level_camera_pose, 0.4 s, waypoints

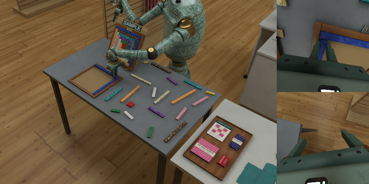R -216 1159 2351, -36 93 12, 24 -3 97, 110. L -183 1279 1619, -1 100 0, -65 -1 -76, 20. Base. Camera 1313, 0 67 74, 100 0 0
R446790838464593512524497597110 L454820655499600500435499424020 B500500500

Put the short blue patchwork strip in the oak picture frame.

L455821656500600499434500425011
